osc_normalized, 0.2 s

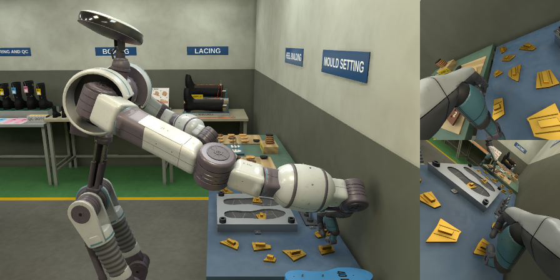R 837 -286 867, 1 0 -100, -11 99 0, 7, tips 24 39 133, 27 78 135, 9 54 93. L 512 368 869, 0 0 -100, -87 -49 -1, 96, tips 21 14 152, 25 -129 153, 6 -77 137. Base. Camera 439 -1426 1547, -2 97 -26, 100 1 -1

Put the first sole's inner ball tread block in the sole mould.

[0.000, 0.000, 0.000, 0.000, 0.000, 0.000, 0.88, 0.000, 0.000, 0.000, 0.000, 0.000, 0.000, 0.000, 0.000, 0.000, 0.000, 0.000, 0.000, 0.000, 0.000, 0.000, -0.44, 0.000, 0.000, 0.000, 0.000, 0.000, 0.000, 0.001, 0.020, -0.084, 0.000, 0.000, 0.000]
